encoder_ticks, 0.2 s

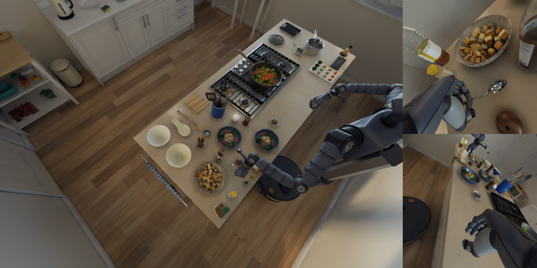R joints 57 65 -84 113 96 -45 -50, 399 -196 1029, 0 0 -100, 9 100 0, 16, tips 15 32 124, 21 63 126, 4 63 126, -13 63 121, -28 65 109. L joints -33 37 43 96 22 -90 81, 188 660 962, 3 -20 -98, 36 -91 19, 0, tips 17 -40 105, 20 -51 107, 6 -45 62, -10 -43 56, -22 -42 51. Torso joints 905. Base. Camera 71 1067 2210, 37 -20 -91, -41 -91 3
2692,2791,1091,3332,3138,1536,1479,16,15,32,124,21,63,126,4,63,126,-13,63,121,-28,65,109,1673,2467,2541,3137,2294,1027,2973,0,17,-40,105,20,-51,107,6,-45,62,-10,-43,56,-22,-42,51,905,0,0,2048

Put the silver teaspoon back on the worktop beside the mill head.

2691,2790,1091,3330,3139,1537,1477,16,15,32,124,20,63,126,4,62,125,-13,63,121,-28,65,109,1653,2490,2569,3213,2321,949,2980,0,20,-55,95,22,-36,96,6,-45,62,-10,-43,56,-21,-41,52,906,0,0,2048
